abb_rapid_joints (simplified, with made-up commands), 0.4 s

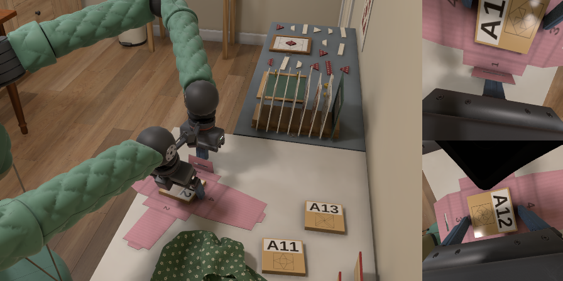R joints 100 24 -101 106 -82 55 -4, 709 140 16, 5 43 -90, 99 -10 0, 107. L joints 110 51 -113 112 98 -79 -39, 721 253 12, 0 0 -100, -99 11 0, 0. Torso joints 459. Camera 1096 -619 765, -30 76 -58, 93 37 0
T_ROB_R: MoveAbsJ [99.7,24.3,-101.2,106.1,-82.0,54.7,-4.3], v10, fine, tool0;
T_ROB_R: g_MoveTo 106.8;
T_ROB_L: MoveAbsJ [110.0,51.4,-113.2,112.1,98.4,-78.6,-38.8], v10, fine, tool0;
T_ROB_L: g_MoveTo 0.0;
Set_torso [458.8];

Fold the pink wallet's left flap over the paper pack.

T_ROB_R: MoveAbsJ [99.3,24.2,-101.5,106.1,-82.4,54.3,-4.3], v10, fine, tool0;
T_ROB_R: g_MoveTo 107.0;
T_ROB_L: MoveAbsJ [110.1,51.3,-112.8,112.2,98.8,-78.8,-38.7], v10, fine, tool0;
